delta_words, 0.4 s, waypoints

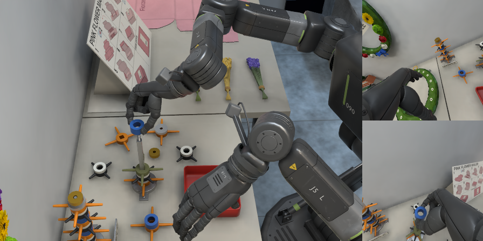R -109 745 711, -35 87 -36, -73 0 69, 16, tips 15 25 124, 15 68 125, 6 44 64, -10 41 57, -22 41 52. L 42 734 462, 0 100 0, 93 0 37, 96, tips 15 12 123, 21 -106 124, 4 -106 125, -13 -107 122, -28 -104 102. Camera 973, -1 72 70, 100 1 0

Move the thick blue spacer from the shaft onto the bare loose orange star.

R left 30 down 22 away 63 ccw 7 close 14t501510498i501490498m500501499r499501499l500500500 L away 1 tipaway 0
